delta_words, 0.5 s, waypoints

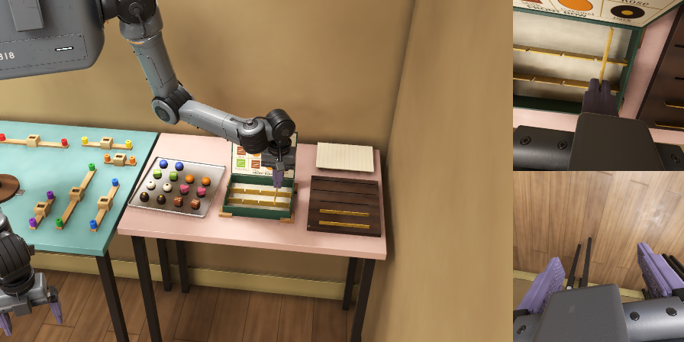R -481 1010 749, 0 100 0, -96 0 -29, 94. L 66 1053 1277, 1 100 4, 99 0 -17, 1. Base. Camera 1131, 0 62 78, 100 0 0

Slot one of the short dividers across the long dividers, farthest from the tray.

R right 0 L left 7 down 12 ccw 2 close 1 B500500500
